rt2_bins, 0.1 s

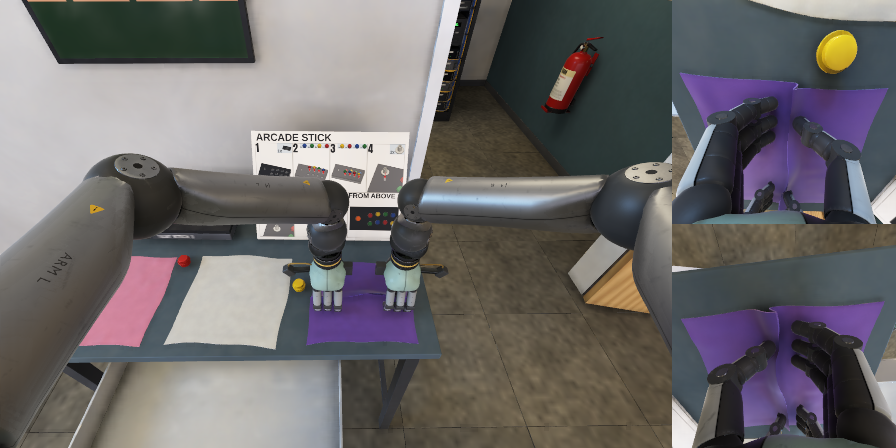R 555 -143 818, 0 0 -100, -100 1 0, 17, tips 0 -19 145, 23 17 146, 0 17 146, -23 15 147. L 555 18 818, -1 0 -100, 100 -1 -1, 17, tips 0 19 145, 23 -16 146, 0 -15 146, -23 -17 146. Base. Head 0 45. Camera 137 -1 1491, 70 0 -71, 0 -100 0

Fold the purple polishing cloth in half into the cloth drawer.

0 127 128 128 128 128 128 234 128 129 128 128 127 128 128 127 128 128 127 128 127 128 128 128 128 128 239 128 127 128 128 129 128 128 129 128 128 129 128 128 128 128 128 128
